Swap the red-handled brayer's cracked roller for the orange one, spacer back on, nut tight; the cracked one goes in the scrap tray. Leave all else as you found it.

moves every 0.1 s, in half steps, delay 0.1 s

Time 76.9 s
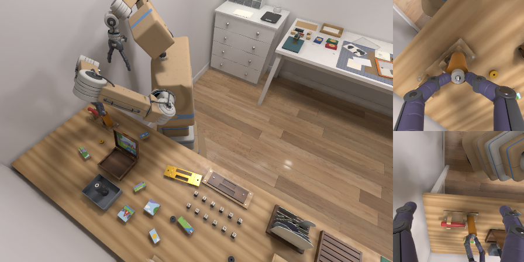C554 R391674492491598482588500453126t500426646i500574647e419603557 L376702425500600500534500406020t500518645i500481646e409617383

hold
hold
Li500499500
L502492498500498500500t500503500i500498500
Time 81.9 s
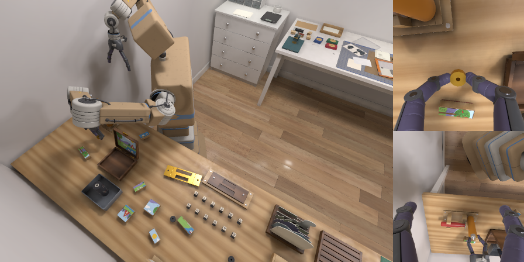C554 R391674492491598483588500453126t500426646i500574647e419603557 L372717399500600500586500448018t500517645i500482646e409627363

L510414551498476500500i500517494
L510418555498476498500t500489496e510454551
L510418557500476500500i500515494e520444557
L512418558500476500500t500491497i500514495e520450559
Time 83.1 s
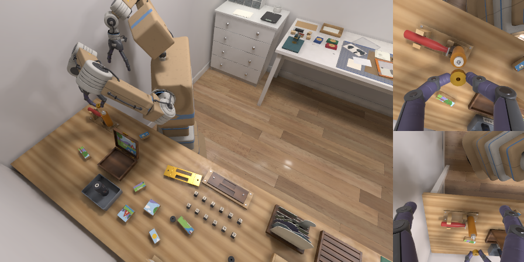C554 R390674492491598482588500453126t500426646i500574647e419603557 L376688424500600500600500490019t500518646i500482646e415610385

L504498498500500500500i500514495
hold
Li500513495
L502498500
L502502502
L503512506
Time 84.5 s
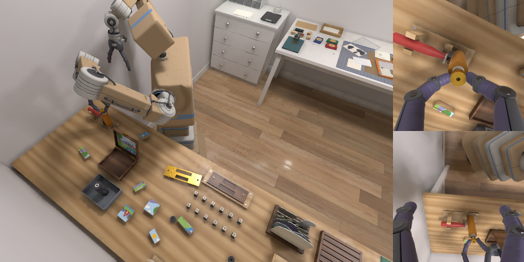C554 R391674492491598482588500453126t500426646i500574647e419603557 L376699426500600500600500490019t500518646i500482646e410615384

hold
hold
L502498498500544500500e505490507
L502500498500588500500
L502500500500606500500
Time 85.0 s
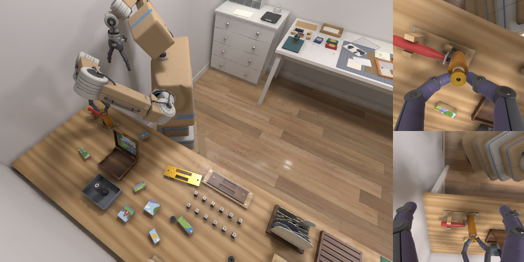C554 R391674492491598482588500453126t500426646i500574647e419603557 L376699426500600500598500478019t500518646i500482646e411615384

L502498500500606500500e513486511
L502498498500608500500t500490496i500514495
L502500498500608500500
L502500500500608500500
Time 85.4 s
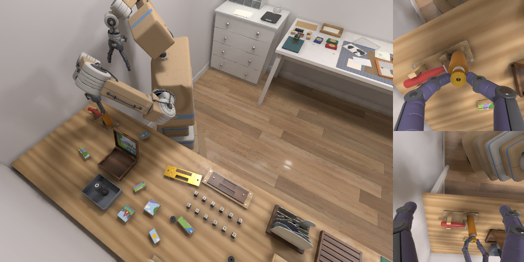C554 R391674492491598482588500453126t500426646i500574647e419603557 L376699426500600500543500410019t500518646i500483646e414611386

L502498500500608500500t500489496e512484515
L502498500500606500500i500516494
L502498500500610500500t500488496
L502500500500608500500e500500504
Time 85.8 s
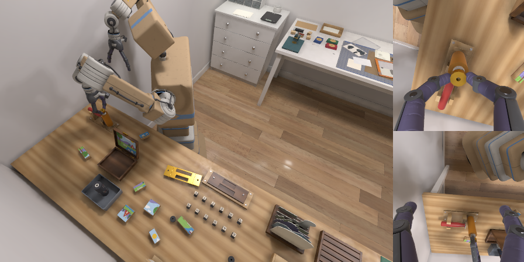C554 R391674492491598482588500453126t500426646i500574647e419603557 L376699426500600500465500406018t500518645i500483646e417608389

L502498498500608500500e496506500
L502498498500608500500t500489496
L502500500500606500500e498502504
L504498500500606500500t500490496i500515494e494504499
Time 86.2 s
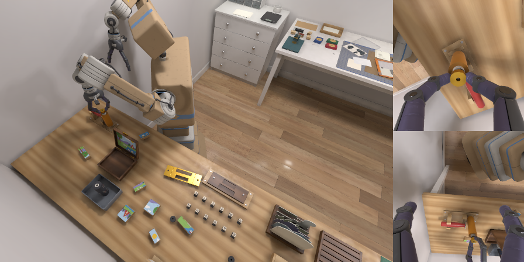C554 R390674492491598482588500453126t500426646i500574647e419603557 L376699426500600500412500452018t500518646i500482646e417608389

L504498500500608500500
L502500500500610500500i500514495e496504502
L502500498500610500500
L502498498500608500500t500489496i500515494e494506499
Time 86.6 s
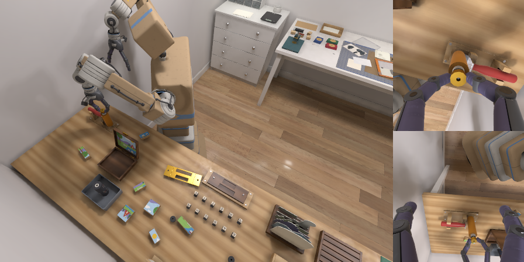C554 R391674492491598482588500453126t500426646i500574647e419603557 L376699426500600500404500529018t500518645i500482646e417608389

L504498498500608500500i500516494
L502500498500606500500e498502502
L502500498500608500500e496504502
L504498500500608500500e496504502
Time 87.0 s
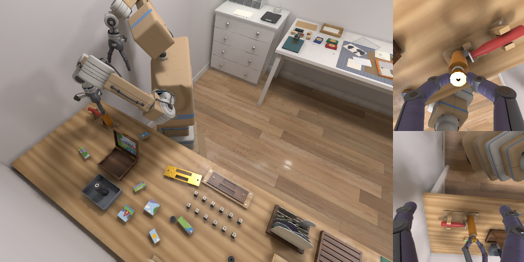C554 R391674492491598482588500453126t500426646i500574647e419603557 L376699426500600500454500589018t500518645i500482646e417607389

L504498500500610500500e494504501
L502500498500608500500
L502500498500608500500e496504502
L502498498500608500500
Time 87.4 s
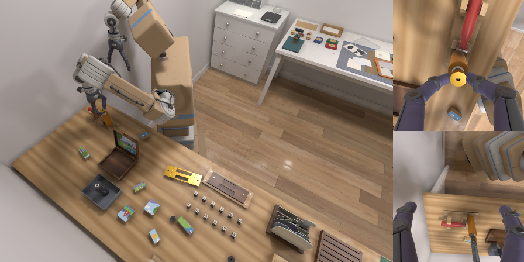C554 R391674492491598482588500453126t500426646i500574647e419603557 L376699426500600500533500595018t500518645i500482646e417607389

L502498498500606500500
L502500498500604500500
L502500500500596500500t500492497i500512496
L502498500500564500500t500497499i500504499
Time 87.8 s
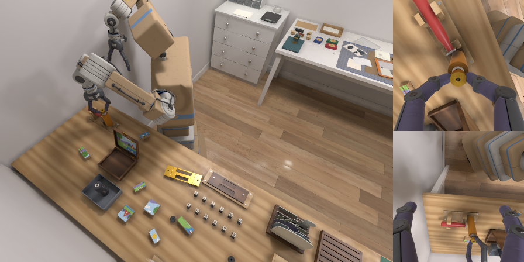C554 R391674492491598482588500453126t500426646i500574647e419603557 L376699426500600500590500543018t500518645i500482646e419606390

L502500498500528500500t500501500i500499500
Lt500503500i500497500
L502498498500502500500t500505500i500495500
Lt500506500i500494500
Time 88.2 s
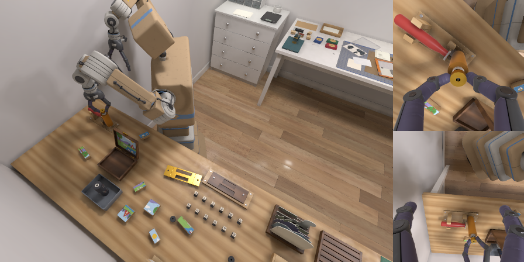C554 R391674492491598482588500453126t500426646i500574647e419603557 L376699426500600500599500515022t500519646i500481646e419605391

L504498500
L504498500500492500500
L502498500500456500500
L502498500500416500500
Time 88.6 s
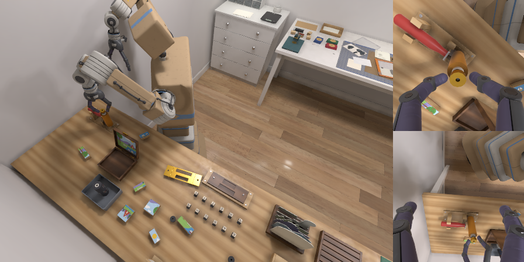C554 R391674492491598482588500453126t500426646i500574647e419603557 L376699426500600500599500517033t500525646i500475646e419605392

L502498498500396500500
L502496498500396502500
L502496498500394502500
L502498500500396502500
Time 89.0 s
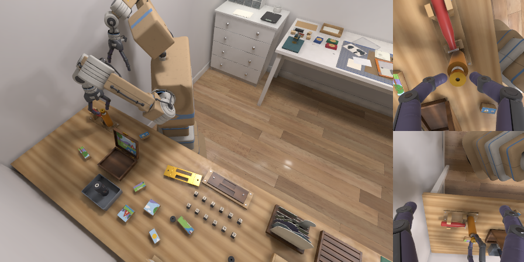C554 R390674492491598482588500453126t500426646i500574647e419603557 L376699426500600500565500576034t500525646i500475646e417608389

L502498500500392500500
L502498500500394500500
L502498498500396500500e489512495
L502498498500394502500
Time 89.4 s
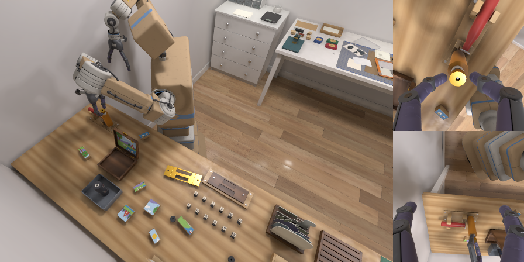C554 R391674492491598482588500453126t500426646i500574647e419603557 L376699426500600500492500600034t500525646i500475646e413611386

L502496500500396502500
L504498500500394500500
L502498500500394500500
L502498498500396500500
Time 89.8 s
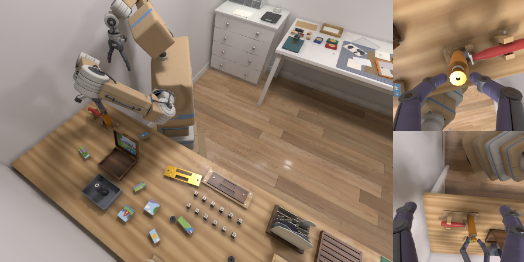C554 R391674492491598482588500453126t500426646i500574647e419603557 L376699426500600500423500564034t500525646i500475646e411614384

L504498498500392500500e496508500
L504498500500394500500e500500504
L502496500500394502500e501498506
L502496500500392502500e498502504
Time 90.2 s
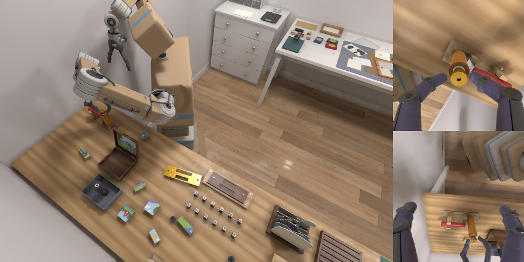C554 R391674492491598482588500453126t500426646i500574647e419603557 L376699426500600500400500492034t500525646i500475646e410616383

L502498498500394500500e500500504
L502498498500396500500
L502498500500394500500e496506502
L502498500502396500500e500500502
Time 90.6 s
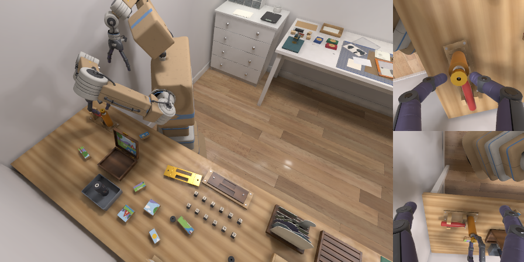C554 R391674492491598482588500453126t500426646i500574647e419603557 L376699426500600500436500423034t500525646i500475646e410616384

L502498498500396500500e500500502
L504498498500408500500t500496500i500504500e502498504
L504498500500440500500
L502496500500476500500
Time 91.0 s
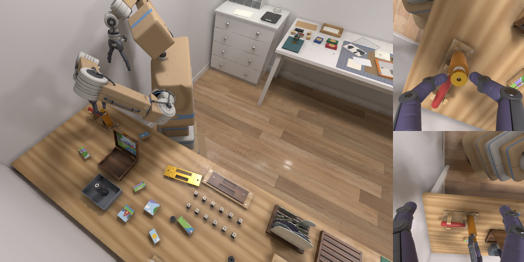C554 R391674492491598482588500453126t500426646i500574647e419603557 L376699426500600500506500400033t500525646i500475646e410616384

Lt500496500i500504500
L502498498500502500500i500504501
L502498498500506502500
L502498498500514502500t500495498i500508497
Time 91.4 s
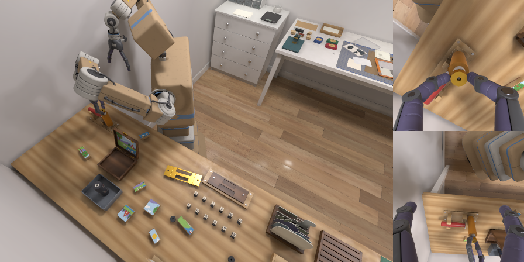C554 R391674492491598482588500453126t500426646i500574647e419603557 L376699426501600500516500401023t500520646i500480646e410616384

L502498500500546500500t500487495i500519492
L502498500500582498500t500486494i500521490
L504496500500602500500t500486494e511484509
L502496498500604500500t500485494i500520491
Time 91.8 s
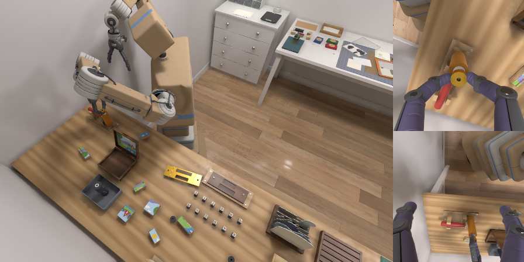C554 R391674492491598482588500453126t500426646i500574647e419603557 L376699426500600500483500402019t500518645i500483646e411615384

L502498498500606500500t500483494i500523490
L502498500500606500500t500482493i500524489e513484511
L504496500500604500500
L504498500500606500500t500484493
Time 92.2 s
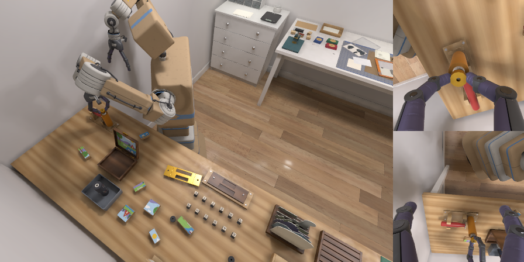C554 R391674492491598482588500453126t500426646i500574647e419603557 L376699426500600500418500442018t500517645i500483646e414611386

L502498500500604500500t500485494i500522491
L502496498500604500500i500521491
L502498498500604500500t500486494
L502498500500606498500t500486495i500520492e501498506
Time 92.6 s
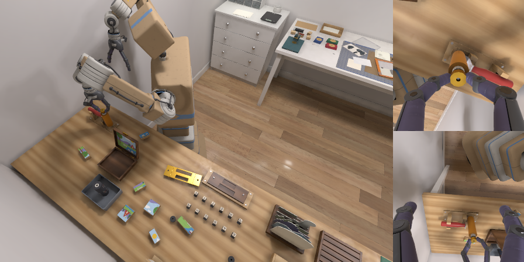C554 R391674492491598482588500453126t500426646i500574647e419603557 L376699426500600500401500516018t500517645i500483646e416608388

L502496500500606498500t500487495e496504502
L502498498500604500500e496506498
L502498498500606500500i500519492
L504498500500606500500t500488495i500518493e496502500
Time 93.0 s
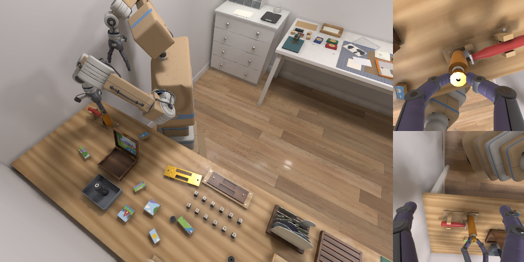C554 R390674492491598482588500453126t500426646i500574647e419603557 L376699426500600500441500581018t500518645i500483646e417608389

L504498500500604500500
L502498498500604500500i500517493e496504500
L502498498500606500500
L502498500500606500500e496504500
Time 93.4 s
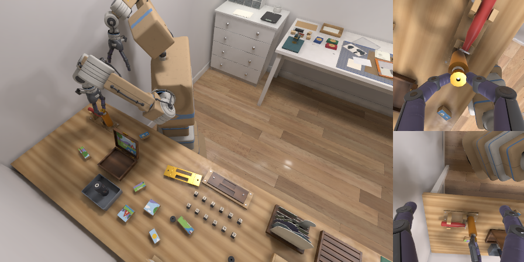C554 R391674492491598482588500453126t500426646i500574647e419603557 L376699426500600500516500599018t500518645i500482646e417608389

L502498500500604500500
L502498498500602498500
L502498498500602498500
L502498500500592500500t500491497i500514495
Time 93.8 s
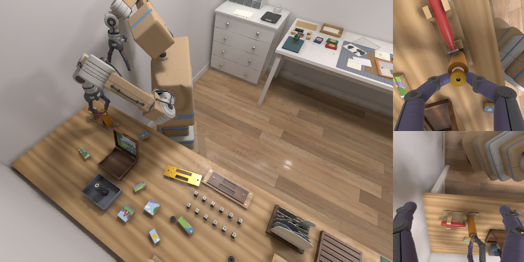C554 R391674492491598482588500453126t500426646i500574647e419603557 L376699426500600500581500558018t500517645i500482646e418607390

L502498498500560500500t500497499i500505499
L502498498500526500500t500501500i500499500
Lt500503500i500497500
Lt500505500i500495500
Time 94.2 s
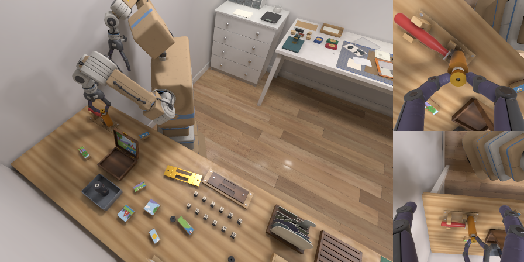C554 R391674492491598482588500453126t500426646i500574647e419603557 L376699426500600500599500515021t500519645i500481646e419605392

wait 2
Lt500502500i500498500
hold
Lt500502500i500499500
Li500499500
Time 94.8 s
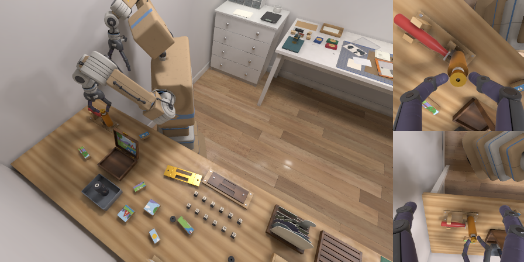C554 R391674492491598482588500453126t500426646i500574647e419603557 L376699426500600500599500516032t500525645i500476646e419605392

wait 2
L502498498500456500500
L504498498500412500500
L502498498500394502500
L502498498500392502500
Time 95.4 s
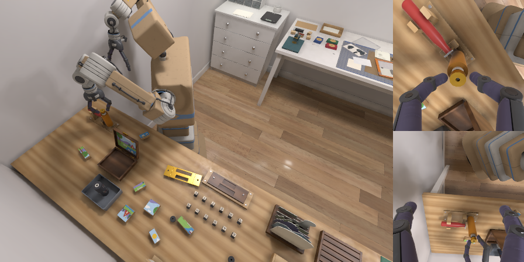C554 R391674492491598482588500453126t500426646i500574647e419603557 L377700426501600500589500546033t500525645i500475646e418607390

L502498500500392500500
L502498500500394500500
L502498498500392502500
L502498498500392502500e489512493
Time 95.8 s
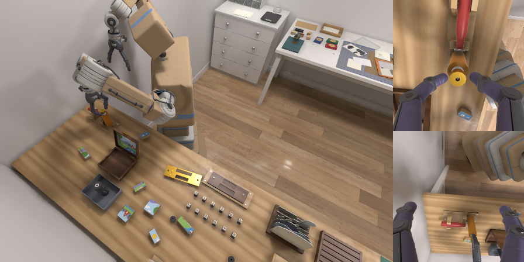C554 R391674492491598482588500453126t500426646i500574647e419603557 L376699426501600500530500595033t500525645i500475646e415610387

L502498498500392500500
L504498500500394500500
L502498500500394502500
L502498500500394502500
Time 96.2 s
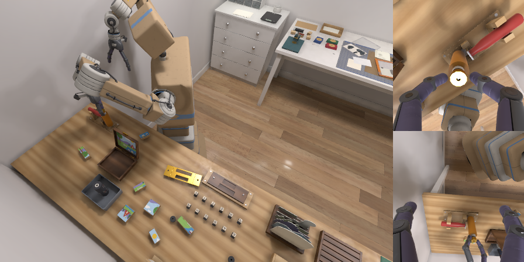C554 R391674492491598482588500453126t500426646i500574647e419603557 L376700426500600500451500587033t500525645i500475646e412613385

L502498500500394500500
L504498498500392500500
L502498498500392500500e498504502
L502498500500396500500
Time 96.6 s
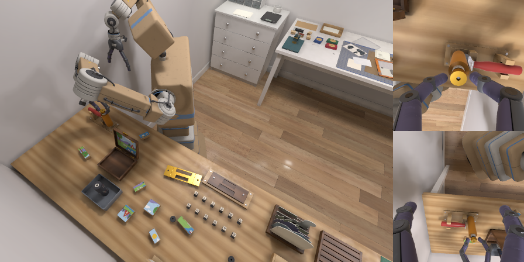C554 R391674492491598482588500453126t500426646i500574647e419603557 L376700426500600500403500525033t500525645i500475646e409617383

L504496500500392500500e500500504
L502498500500394500500e500500502
L502498498500394500500e502498504
L502498498500392500500e500500502
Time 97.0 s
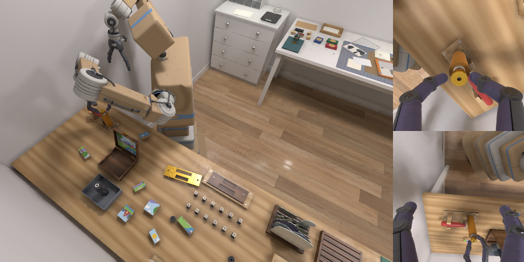C554 R391674492491598482588500453126t500426646i500574647e419603557 L376699426500600500414500449033t500525645i500475646e410616383

L502496500500394502500e500500502
L502498500500394502500e498502502
L504498498500394500500
L504498498500404500500t500496500i500504500e500500502
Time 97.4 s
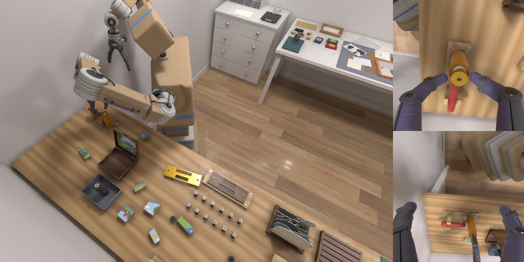C554 R391674492491598482588500453126t500426646i500574647e419603557 L376699426500600500476500403033t500525645i500475646e410616383

L502498498500438500500
L502498500500474500500i500504500
L502498500t500496500i500504500
L502498500500504500500i500504500
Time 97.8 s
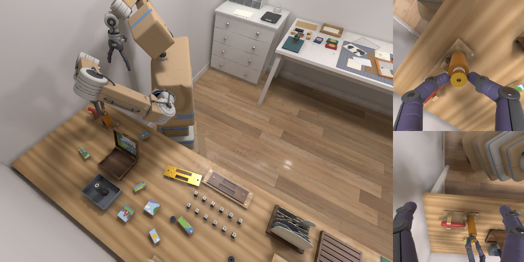C554 R391674492491598482588500453126t500426646i500574647e419603557 L376700426500600500523500403026t500522645i500479646e410616384

L502498498500506500500i500506499
L502496498502512500500t500489496i500518493
L502496498502548500500t500481492i500527487
L502498500500586500500t500482492i500525488
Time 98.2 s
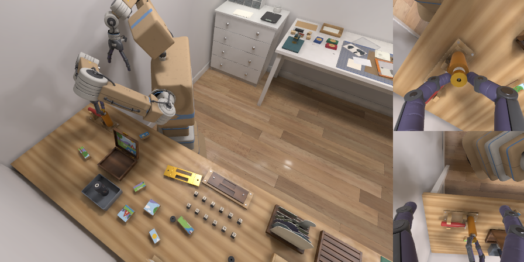C554 R391674492491598482588500453126t500426646i500574647e419603557 L376699426500600500519500402020t500520646i500483646e410616383

L504498500500602500500t500482493i500524489e513482513
L504496500500604500500t500484494i500522490
L502496498500606500500t500485494
L502498498500606500500i500521491
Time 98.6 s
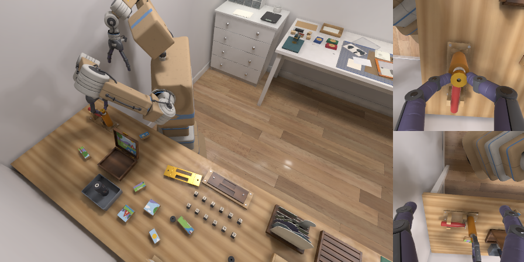C554 R391674492491598482588500453126t500426646i500574647e419603557 L376700426500600500451500413018t500518645i500484646e412613385

L502498500500606500500t500486495i500520492
L502496500500608500500e515484514
L502496500500608500500i500519492
L502498498500606500500t500487495i500519492
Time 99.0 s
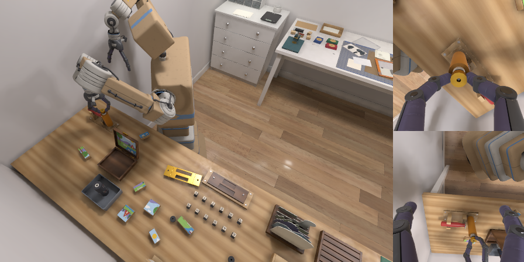C554 R391674492491598482588500453126t500426646i500574647e419603557 L376700426500600500403500474018t500518645i500483646e415610387

L502498498500606500500t500488496i500518493
L502498498500604500500t500489496i500517494e500498502
L504498500500608500500t500490496i500516494e494504497
L502498500500606500500i500515494
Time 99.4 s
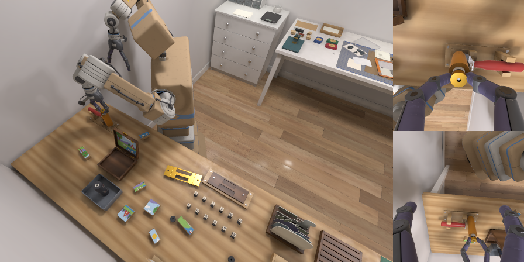C554 R391674492491598482588500453126t500426646i500574647e419603557 L376700426500600500419500558018t500518646i500483646e417608389

L502498498500606500500t500491497i500514495e500502502
L504498498500608500500i500513495e496506498
L504498498500608498500
L502498498500608498500e496504500
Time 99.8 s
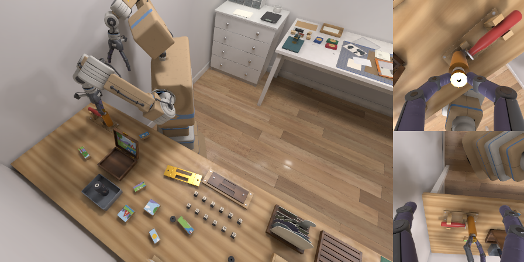C554 R391674492491598482588500453126t500426646i500574647e419603557 L376700426500600500475500597019t500519646i500483646e417608389

L502498498500606500500
L502498500500604500500t500492497i500512496e496502500
L504498500500608500500
L502498498500608500500
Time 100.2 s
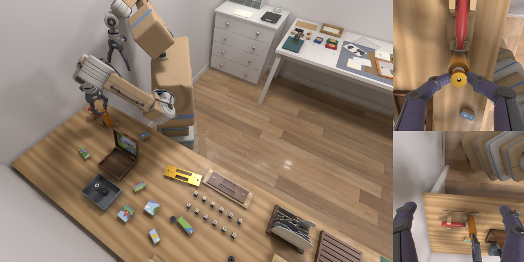C554 R391674492491598482588500453126t500426646i500574647e419603557 L376700426500600500551500586019t500519646i500483646e417608389

L502498498500606500500
L502498498500594498500t500494498i500509497
L502498498500560500500t500498499i500503499
L502498498500526500500t500501500i500499500
